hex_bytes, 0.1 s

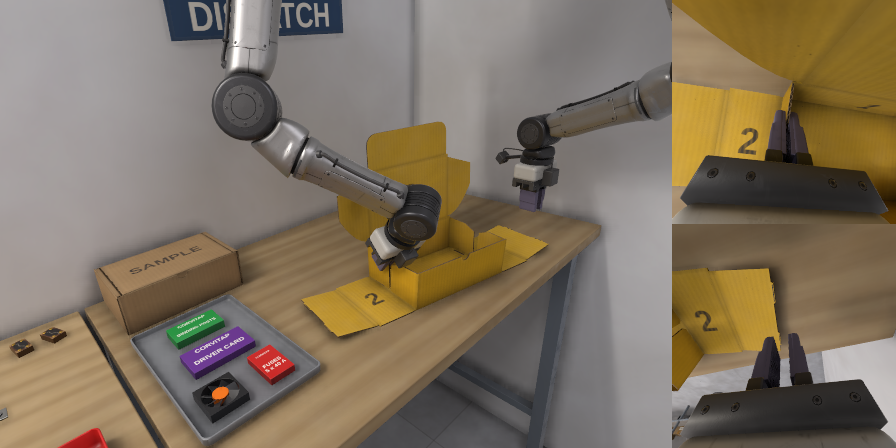R 443 379 940, 0 100 0, 80 0 59, 14. L 68 407 756, -32 78 53, 86 0 51, 2. Base. Camera 1321, -3 39 92, 100 6 0

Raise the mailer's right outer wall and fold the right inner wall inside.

80582588E7F6806851D8A800800800800800800FFF800800800
